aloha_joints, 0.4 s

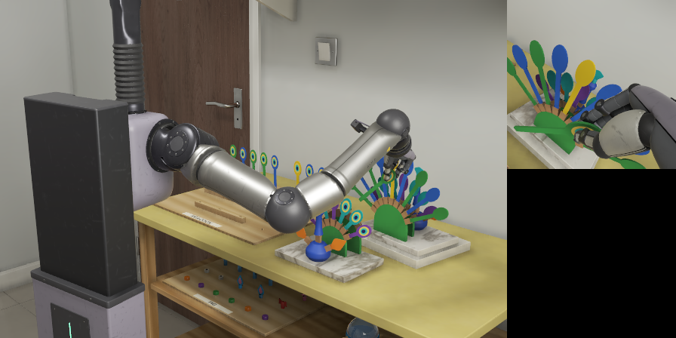R joints 151 111 61 94 -86 -79 5, 407 -472 218, 15 38 -92, 98 -19 8, 0, tips 13 35 104, 20 43 105, 5 43 105, -9 36 47. Torso joints 732. Base. Camera -982 -1111 660, 77 57 -27, 59 -80 -1
[2.637, 1.936, 1.062, 1.637, -1.502, -1.371, 0.091, 0.00, 0.013, 0.035, 0.104, 0.020, 0.043, 0.105, 0.005, 0.043, 0.105, -0.009, 0.036, 0.047, 0.732, 0.000, 0.000, 0.000]

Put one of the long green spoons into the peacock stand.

[2.621, 2.007, 1.015, 1.251, -1.236, -1.392, -0.253, 0.00, 0.019, 0.071, 0.080, 0.015, 0.023, 0.094, 0.004, 0.026, 0.094, -0.009, 0.036, 0.048, 0.731, 0.000, 0.000, 0.000]
